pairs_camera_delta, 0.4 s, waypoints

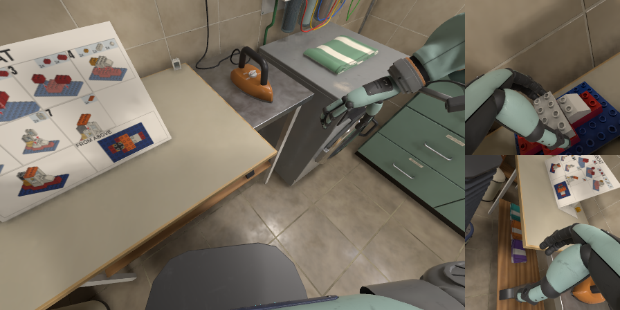R 257 -71 413, -2 54 84, -100 -6 2, 64, tips 12 0 105, 17 78 106, 3 77 106. L -722 -57 482, 22 34 91, 59 70 -40, 59, tips 12 2 105, 18 -69 105, 3 -70 105. Base. Camera 1335, 2 -54 -84

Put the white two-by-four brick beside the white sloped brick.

R: position x=+0 y=+0 z=+0 grip=+1 thumb thumb_x=+0 thumb_y=+0 thumb_z=+0 index index_x=+0 index_y=+0 index_z=+0 middle middle_x=+0 middle_y=+0 middle_z=+0 | L: position x=+1 y=+2 z=+5 grip=-14 thumb thumb_x=+0 thumb_y=-16 thumb_z=+1 index index_x=-1 index_y=+11 index_z=-1 middle middle_x=+0 middle_y=+6 middle_z=-1 | base forward=+0 left=+0 turn_left=+0.0
